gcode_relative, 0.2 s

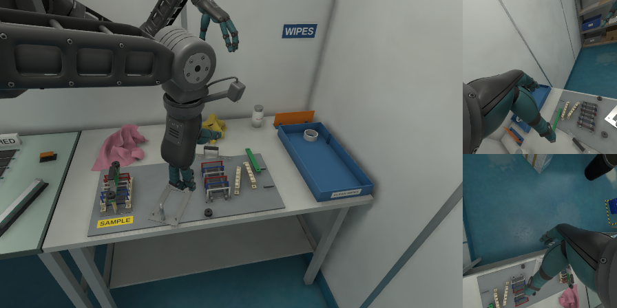R 458 -386 1205, 40 48 -78, -58 -53 -62, 96, tips 15 -12 123, 23 106 124, 6 106 125, -10 40 66. L 567 96 1271, 1 -15 -99, -74 66 -10, 96, tips 15 12 123, 21 -106 124, 4 -106 125, -13 -107 122. Base. Camera 406 -808 1568, 20 75 -63, 98 -21 5

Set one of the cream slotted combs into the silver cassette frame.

T1 G91 G1 X19.1 Y3.4 Z-2.9 A15.4 B-0.6 C-14.3 S96.0
